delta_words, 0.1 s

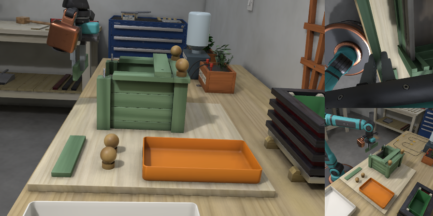R -222 220 953, 0 100 1, 100 0 4, 11. Camera 396, 2 33 94, 100 -6 0

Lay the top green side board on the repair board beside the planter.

R left 7 down 72 tipaway 0 close 11
